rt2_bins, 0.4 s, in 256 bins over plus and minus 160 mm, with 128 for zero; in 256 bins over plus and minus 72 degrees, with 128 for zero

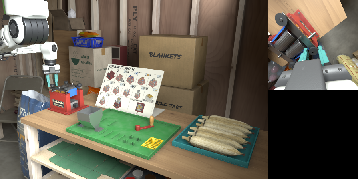R 731 390 162, 0 0 -100, -87 50 0, 36. Base. Camera -237 -798 544, 82 50 -27, 52 -85 2

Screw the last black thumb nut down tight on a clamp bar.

0 128 128 128 128 128 212 158 128 128 128
